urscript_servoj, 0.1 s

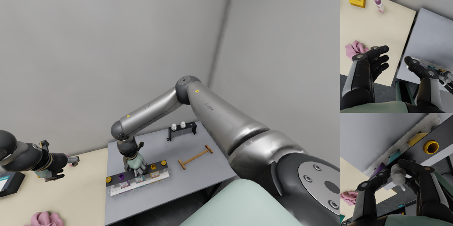R joints 91 15 -117 96 -64 -2 -51, 477 -52 993, -1 0 -100, -74 -67 1, 29, tips 0 -20 144, 23 13 145, 0 27 147, -23 16 145. L joints 111 40 -124 112 -57 -12 -111, 579 206 1118, 35 -2 -94, 1 -100 3, 35, tips 0 28 144, 23 -25 147, 0 -25 146, -23 -25 146. Torso joints 927. Base. Camera 129 -43 1661, 64 -39 -66, -52 -86 0
servoj([1.5818, 0.2565, -2.0360, 1.6824, -1.1118, -0.0291, -0.8948]) # right
rq_move(196) # right
set_thumb([0.000, -0.020, 0.144]) # right
set_index([0.023, 0.013, 0.145]) # right
set_middle([0.000, 0.027, 0.147]) # right
set_ring([-0.023, 0.016, 0.145]) # right
servoj([1.9299, 0.6970, -2.1613, 1.9466, -0.9911, -0.2034, -1.9371]) # left
rq_move(184) # left
set_thumb([0.000, 0.028, 0.144]) # left
set_index([0.023, -0.025, 0.147]) # left
set_middle([0.000, -0.025, 0.146]) # left
set_ring([-0.023, -0.025, 0.146]) # left
set_torso([0.927])
set_base([0.000, 0.000, 0.0000])

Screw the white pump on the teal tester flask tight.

servoj([1.5288, 0.2790, -1.9646, 1.6719, -1.1719, -0.0760, -0.4444]) # right
rq_move(226) # right
set_thumb([0.000, -0.016, 0.143]) # right
set_index([0.023, 0.015, 0.146]) # right
set_middle([0.000, 0.017, 0.145]) # right
set_ring([-0.023, 0.017, 0.146]) # right
servoj([1.9263, 0.6959, -2.1628, 1.9448, -0.9881, -0.2064, -1.9383]) # left
set_thumb([0.000, 0.027, 0.144]) # left
set_torso([0.928])
set_base([0.000, 0.000, 0.0001])
